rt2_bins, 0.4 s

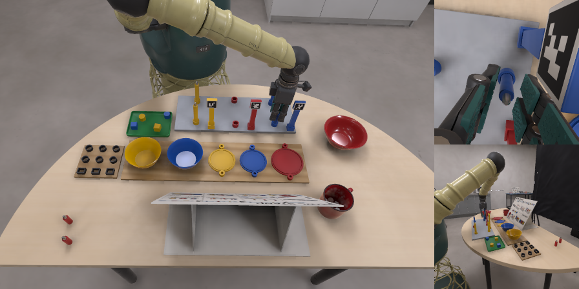R 600 147 80, -1 0 -100, 86 -52 -1, 28. Camera 1148 -331 827, -53 24 -81, 36 93 4

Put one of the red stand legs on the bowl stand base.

0 128 127 144 128 128 128 192
